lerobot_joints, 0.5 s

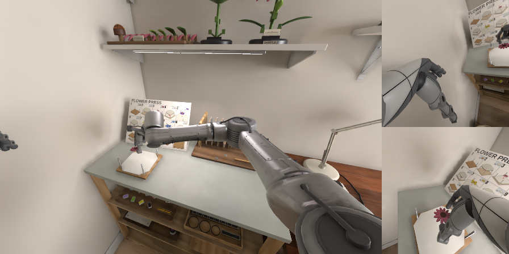R joints 72 44 -70 99 49 -58 86, 745 -36 113, 0 37 -93, 100 0 0, 28, tips 14 19 123, 17 79 124, 7 48 70, -11 46 62. L joints 96 85 -73 104 -93 72 -137, 602 300 305, 0 0 -100, -100 0 0, 104, tips 9 10 133, 25 -112 135, 6 -113 135, -11 -113 131. Torso joints 685. Base. Head -27 30. Camera 137 -40 559, 77 -39 -51, -45 -89 0
{"right_j1.pos": 71.9, "right_j2.pos": 44.0, "right_j3.pos": -70.4, "right_j4.pos": 99.4, "right_j5.pos": 49.3, "right_j6.pos": -58.3, "right_j7.pos": 86.2, "right_grip.pos": 27, "right_thumb_x.pos": 14.5, "right_thumb_y.pos": 19.2, "right_thumb_z.pos": 122.7, "right_index_x.pos": 16.8, "right_index_y.pos": 79.3, "right_index_z.pos": 123.6, "right_middle_x.pos": 6.7, "right_middle_y.pos": 48.3, "right_middle_z.pos": 69.6, "right_ring_x.pos": -10.9, "right_ring_y.pos": 45.5, "right_ring_z.pos": 62.2, "left_j1.pos": 95.6, "left_j2.pos": 85.2, "left_j3.pos": -73.3, "left_j4.pos": 103.9, "left_j5.pos": -93.4, "left_j6.pos": 71.7, "left_j7.pos": -137.0, "left_grip.pos": 100, "left_thumb_x.pos": 8.8, "left_thumb_y.pos": 9.9, "left_thumb_z.pos": 133.1, "left_index_x.pos": 24.9, "left_index_y.pos": -112.5, "left_index_z.pos": 134.8, "left_middle_x.pos": 6.5, "left_middle_y.pos": -112.6, "left_middle_z.pos": 135.3, "left_ring_x.pos": -11.4, "left_ring_y.pos": -113.3, "left_ring_z.pos": 131.3, "t1.pos": 685.5, "forward.pos": 0.0, "left.pos": 0.0, "turn_left.pos": 0.0, "pan.pos": -26.7, "tilt.pos": 30.2}

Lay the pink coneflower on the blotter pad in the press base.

{"right_j1.pos": 74.5, "right_j2.pos": 40.9, "right_j3.pos": -74.5, "right_j4.pos": 97.1, "right_j5.pos": 48.0, "right_j6.pos": -64.3, "right_j7.pos": 84.3, "right_grip.pos": 13, "right_thumb_x.pos": 14.5, "right_thumb_y.pos": 24.1, "right_thumb_z.pos": 121.5, "right_index_x.pos": 17.5, "right_index_y.pos": 73.9, "right_index_z.pos": 122.1, "right_middle_x.pos": 6.7, "right_middle_y.pos": 48.4, "right_middle_z.pos": 69.6, "right_ring_x.pos": -10.9, "right_ring_y.pos": 44.7, "right_ring_z.pos": 62.6, "left_j1.pos": 95.6, "left_j2.pos": 85.2, "left_j3.pos": -73.4, "left_j4.pos": 103.9, "left_j5.pos": -93.4, "left_j6.pos": 71.7, "left_j7.pos": -137.0, "left_grip.pos": 100, "left_thumb_x.pos": 8.8, "left_thumb_y.pos": 9.9, "left_thumb_z.pos": 133.1, "left_index_x.pos": 24.9, "left_index_y.pos": -112.5, "left_index_z.pos": 134.8, "left_middle_x.pos": 6.5, "left_middle_y.pos": -112.6, "left_middle_z.pos": 135.3, "left_ring_x.pos": -11.4, "left_ring_y.pos": -113.3, "left_ring_z.pos": 131.3, "t1.pos": 685.5, "forward.pos": 0.0, "left.pos": 0.0, "turn_left.pos": 0.0, "pan.pos": -26.7, "tilt.pos": 30.2}
